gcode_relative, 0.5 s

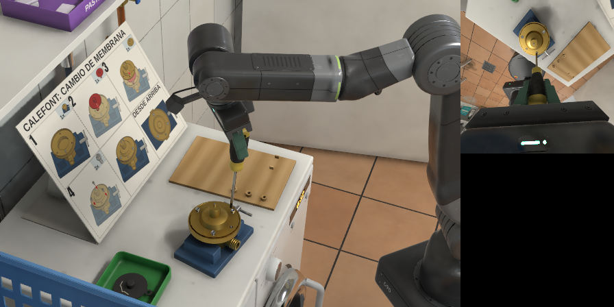R 474 -222 252, -23 3 -97, -7 -100 -2, 29. Camera 923 725 1152, -31 -68 -66, -91 40 1

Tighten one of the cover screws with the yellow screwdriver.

G91 G1 X-2.3 Y-1.4 Z-5.6 A0.0 B0.0 C0.0 S0.1
